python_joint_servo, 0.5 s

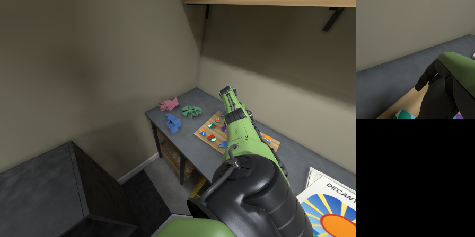R joints 38 56 30 -83 113, 330 -779 101, 11 -23 -97, -86 -51 2, 36, tips 15 12 124, 15 82 125, 6 43 74, -10 40 66. Torso joints 739. Base. Head -40 45. Camera 113 -57 679, 54 -45 -71, -64 -77 0
arm.servo_j([0.658, 0.973, 0.520, -1.454, 1.965])
arm.gripper.move(0.036)
arm.move_thumb(0.015, 0.012, 0.124)
arm.move_index(0.015, 0.082, 0.125)
arm.move_middle(0.006, 0.043, 0.074)
arm.move_ring(-0.010, 0.040, 0.066)
torso.move(0.739)
base.move(0.000, 0.000, 0.000)
head.move(-0.698, 0.786)

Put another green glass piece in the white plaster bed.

arm.servo_j([0.668, 0.970, 0.519, -1.476, 1.973])
arm.move_middle(0.006, 0.043, 0.073)
torso.move(0.730)
head.move(-0.695, 0.786)
